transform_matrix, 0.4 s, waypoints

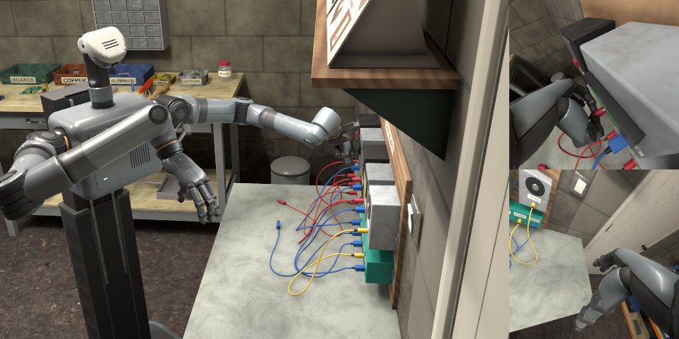R 497 -52 343, 0 0 -100, 100 0 0, 96, tips 17 -13 122, 29 106 123, 6 107 125, -18 107 121. L 481 652 189, 32 8 -94, 48 -87 9, 0, tips 22 -34 107, 25 -56 109, 6 -44 65, -13 -41 58. Base. Camera 1383 -765 1002, -62 64 -45, 73 68 -3
right matrix: 0.000 1.000 0.004 0.497 1.000 0.000 0.001 -0.052 0.001 0.004 -1.000 0.343; gripper: 0.096; thumb: 0.017 -0.013 0.122; index: 0.029 0.106 0.123; middle: 0.006 0.107 0.125; ring: -0.018 0.107 0.121
left matrix: 0.819 0.476 0.320 0.481 0.478 -0.875 0.078 0.652 0.317 0.089 -0.944 0.189; gripper: 0.000; thumb: 0.022 -0.034 0.107; index: 0.025 -0.056 0.109; middle: 0.006 -0.044 0.065; ring: -0.013 -0.041 0.058
base: 0.000 0.000 0.000

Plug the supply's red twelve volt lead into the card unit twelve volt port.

right matrix: 0.000 1.000 0.000 0.502 1.000 0.000 0.000 -0.050 0.000 0.000 -1.000 0.341
left matrix: 0.823 0.472 0.317 0.492 0.474 -0.877 0.076 0.655 0.314 0.088 -0.945 0.187; thumb: 0.028 -0.051 0.098; index: 0.024 -0.038 0.097; middle: 0.006 -0.044 0.064; ring: -0.013 -0.041 0.057
